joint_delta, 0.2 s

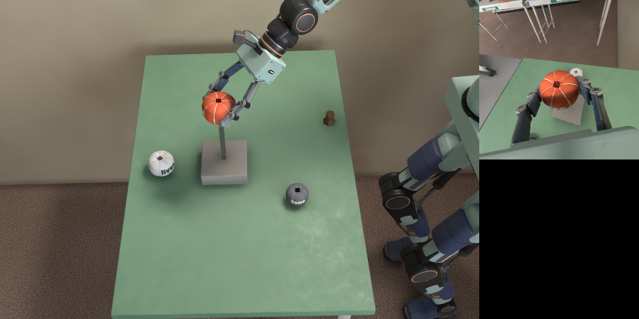R joints 56 43 59 105 -38 10 -7, 687 -36 1039, 68 28 -68, 38 -92 0, 77. Torso joints 370. Camera 687 868 2030, -3 -60 -80, -100 9 -3

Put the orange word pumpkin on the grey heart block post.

R489508476508494476500489
